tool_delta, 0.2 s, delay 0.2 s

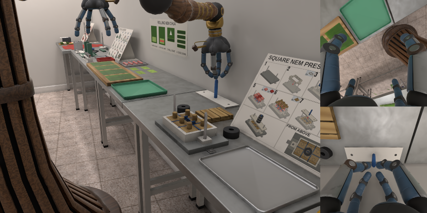R 264 295 1273, 10 99 4, 38 -7 92, 28, tips 0 -24 179, 24 0 179, 0 23 179, -24 0 179. L -319 99 1430, 0 100 0, 63 0 -77, 195, tips 0 110 179, 110 0 179, 0 -110 179, -110 0 179. Base. Camera 424, -1 34 94, 100 2 0

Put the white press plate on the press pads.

R504497537500500500497t500503500i497500500m500497500r503500500 L500500500 B500500500
